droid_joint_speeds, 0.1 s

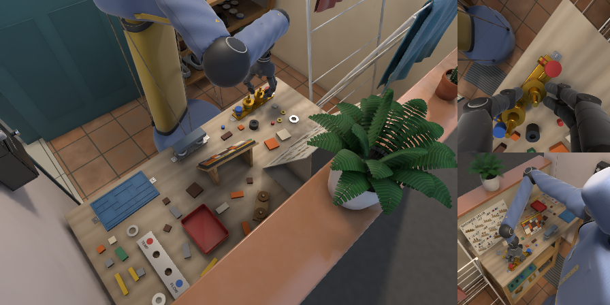R joints 80 41 -109 127 -74 -22 167, 515 -171 72, 2 0 -100, 99 13 2, 39, tips 0 -32 177, 15 30 178, -15 29 178. Torso joints 812. Base. Camera 722 -1112 1009, -19 51 -84, 93 36 1

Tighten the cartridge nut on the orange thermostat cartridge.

[0.00, 0.00, 0.00, 0.00, 0.00, 0.00, 0.00, 0.84, 0.000, 0.000, 0.000, 0.000, 0.000, 0.000, 0.000, 0.000, 0.000, 0.000, 0.000, 0.000, 0.00]
